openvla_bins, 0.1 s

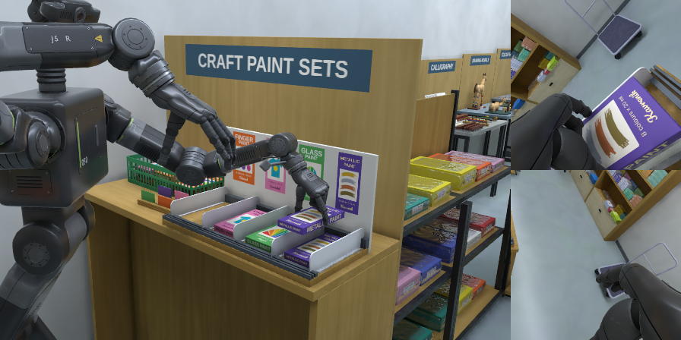R -105 -18 861, -2 96 26, 100 3 -3, 96, tips 15 -12 123, 21 106 124, 4 106 125, -13 107 122, -28 104 102. L 162 133 1385, 8 92 37, -73 -20 65, 62, tips 15 7 125, 15 -95 126, 6 -45 62, -10 -43 56, -23 -42 51. Base. Camera 613, 2 -97 -26

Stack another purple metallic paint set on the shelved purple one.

128 128 128 128 128 128 255 128 128 128 128 128 128 128 128 128 128 128 128 128 128 128 130 131 127 128 127 127 124 128 128 128 128 128 128 128 128 128 128 128 128 128 128 128 128 128 128
